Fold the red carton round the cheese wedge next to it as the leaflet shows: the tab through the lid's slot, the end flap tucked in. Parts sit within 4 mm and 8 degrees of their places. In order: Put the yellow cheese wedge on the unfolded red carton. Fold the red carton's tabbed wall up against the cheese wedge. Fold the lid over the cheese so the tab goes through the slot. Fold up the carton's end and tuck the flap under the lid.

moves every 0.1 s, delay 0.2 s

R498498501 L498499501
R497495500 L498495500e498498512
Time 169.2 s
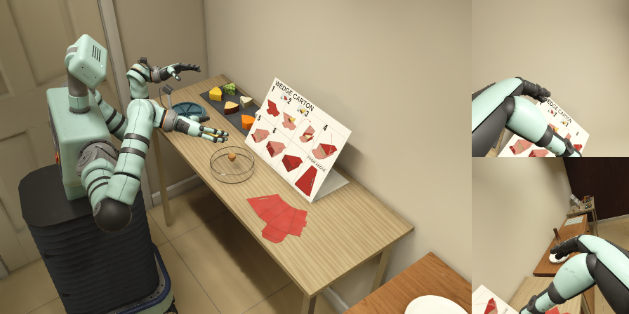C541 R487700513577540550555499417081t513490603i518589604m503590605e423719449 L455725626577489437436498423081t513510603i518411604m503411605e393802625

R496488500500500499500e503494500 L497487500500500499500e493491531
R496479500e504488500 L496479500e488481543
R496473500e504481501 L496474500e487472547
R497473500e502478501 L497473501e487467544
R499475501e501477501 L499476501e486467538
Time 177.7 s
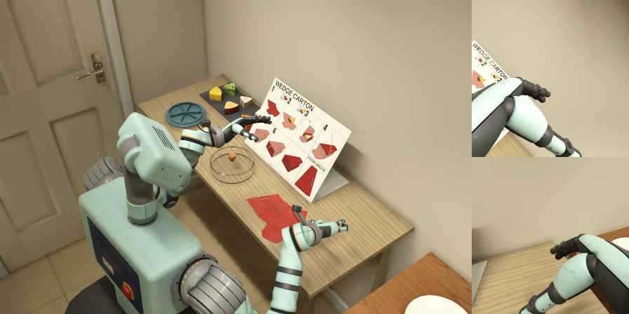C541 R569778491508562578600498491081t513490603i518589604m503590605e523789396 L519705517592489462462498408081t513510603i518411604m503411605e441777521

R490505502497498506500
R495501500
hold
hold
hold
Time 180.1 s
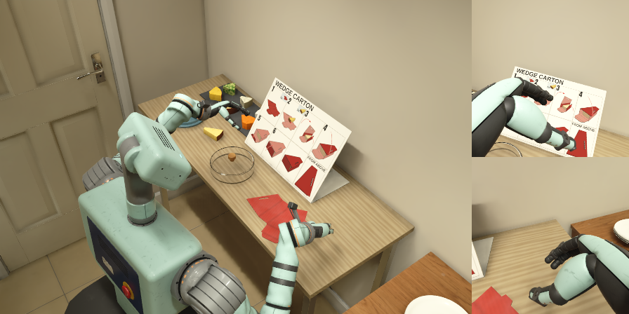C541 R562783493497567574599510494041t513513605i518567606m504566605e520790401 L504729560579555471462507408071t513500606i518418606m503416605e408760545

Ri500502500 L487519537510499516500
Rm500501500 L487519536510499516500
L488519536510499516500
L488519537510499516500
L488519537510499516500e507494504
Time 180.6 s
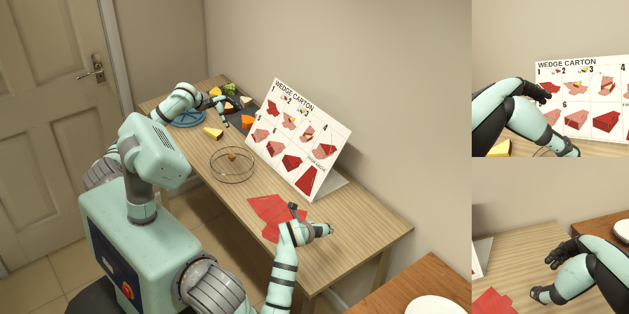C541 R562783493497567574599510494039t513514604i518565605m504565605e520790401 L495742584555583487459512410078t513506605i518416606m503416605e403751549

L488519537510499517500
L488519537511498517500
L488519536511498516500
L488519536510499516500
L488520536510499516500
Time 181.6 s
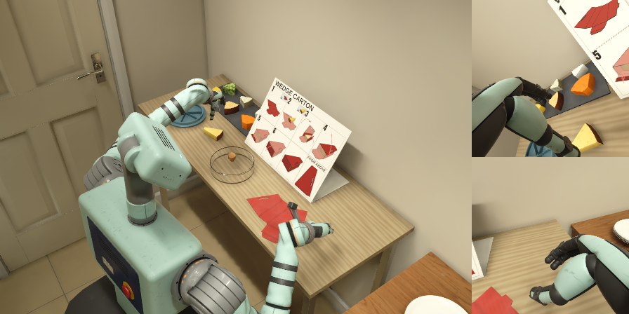C541 R562783493497567574599510494040t513513604i518566605m504565605e520790401 L479767628495598521452516414078t513506605i518416606m503416605e415744552

L497544509
L499546504
L500529500501501500500
hold
hold
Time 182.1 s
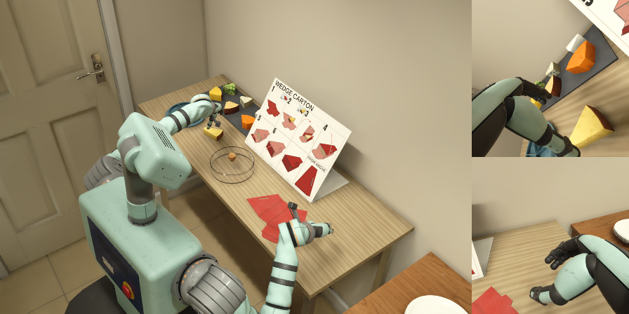C541 R562783493497567574599510494040t513513604i518566605m504565605e520790401 L476788636486595527451517415079t513506605i518416606m503416605e419749550

hold
L500498498
hold
L500497498
R500499498 L500496497
hold
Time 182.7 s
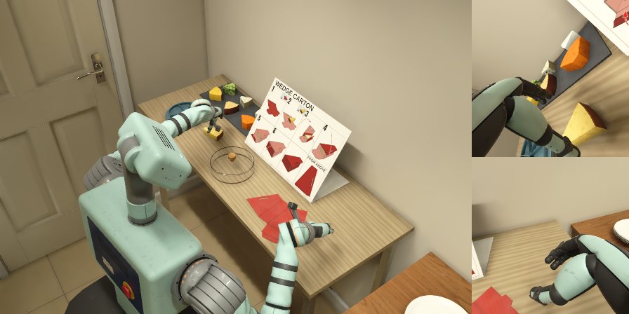C541 R562783493497567574599510494040t513513604i518566605m504565605e520790401 L476790636486595528450518415079t513506605i518416606m503416605e419750550

hold
hold
L499509501500499500500t500495500i500504500m500505500
L498521504
L498525506500499500500m500505500
L498523505500498500500t500497499i500503499m500505500
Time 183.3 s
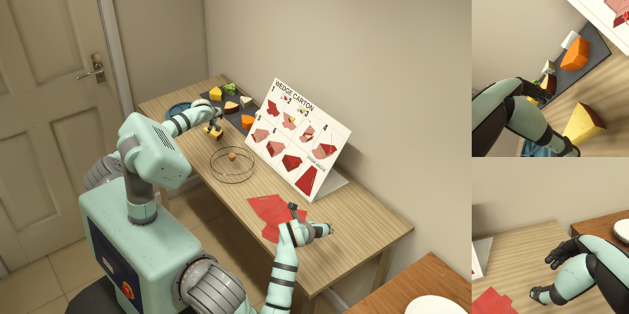C541 R562783492497567574599510494040t513513604i518566605m504565605e520790400 L476792636486595528451517415077t513505605i518417606m503416605e420750550

L498518502t500496500i500503500m500505500
L499512499t500495500i500504500m500505500
L499504498t500494500i500505500m500505500
L499499498t500495500m500505500
Lt500495500i500504500m500505500
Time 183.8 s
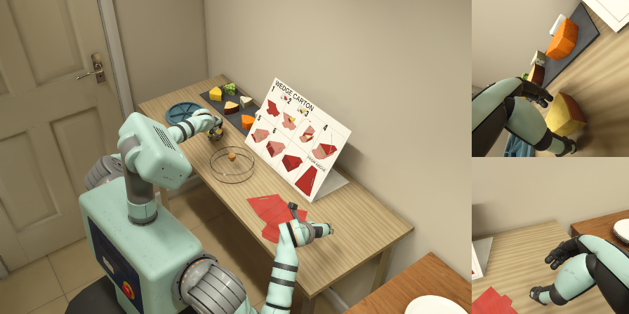C541 R563783493497567574599510494040t513513604i518566605m504565605e520790400 L475804639485595527453517414062t513498604i517423606m504425605e427751548

Lt500495500i500505500m500505500
Lt500495500i500505500m500505500
Lt500496500i500505500m500505500
Lt500496500i500505500m500505500
Lt500496500i500505500m500505500
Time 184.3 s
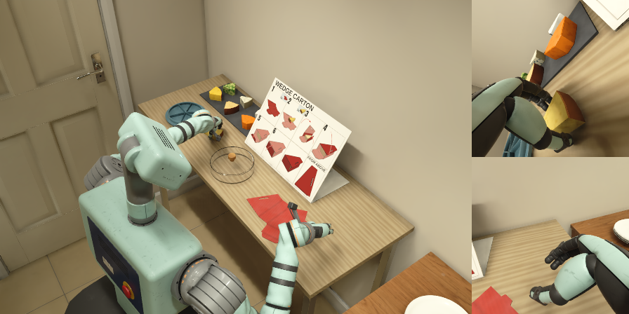C541 R562783492497567574599510494040t513513604i518566605m504565605e520790400 L475805639485595527452517414046t513490604i517431605m504433605e427751548

Lt500496500i500505500m500505500
Lt500496500i500505500m500505500
Lt500501500i501500500m500502500
Lt500496500i500502500
Lt501491499i500504499m500501499
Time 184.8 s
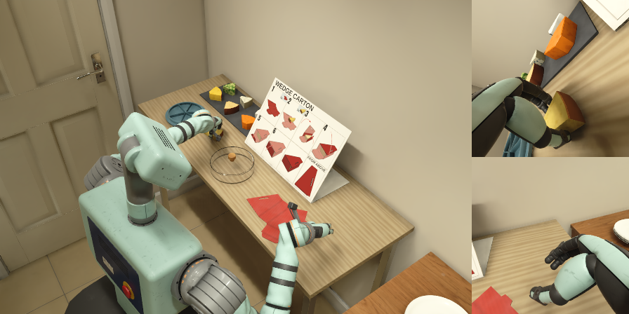C541 R562783492497567574599510494040t513513604i518566605m504565605e520790400 L475804639485595527453517414037t513487605i518436606m504439605e427751548

L500498498t501487498i500507499m500502499
Lt501489498m500503499
Lt501489498i500508499m500505499
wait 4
L499497498
hold
hold
hold
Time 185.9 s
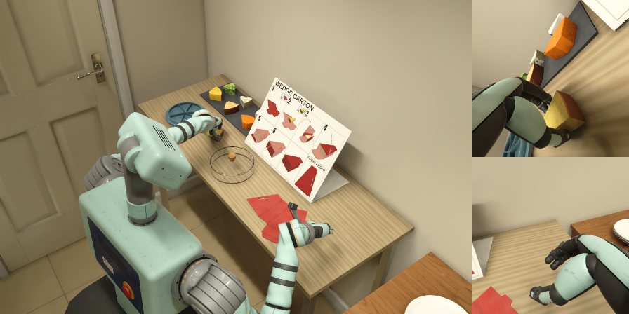C541 R562783493497567574599510494040t513513604i518566605m504565605e520790400 L475805639485595527453517414035t513486604i518437605m504439605e427751548

L502479494500503500500
L504460490500505500500
L504456487500505500500
L506459484500506500500
L511467477500510500500e483495503
L516476469500513500500e482498502
